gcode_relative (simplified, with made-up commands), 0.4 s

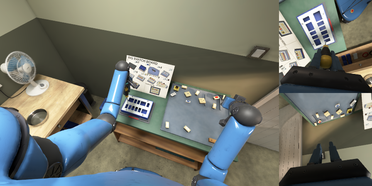R 542 -359 410, 75 -23 -62, 29 96 0, 26. L 605 221 244, 0 0 -100, -77 64 0, 30. Base. Camera 102 16 945, 58 13 -80, 21 -98 0

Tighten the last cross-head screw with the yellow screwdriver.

T2 G91 G1 X-29.1 Y3.5 Z-0.5 A0.2 B0.3 C45.1 S0.3
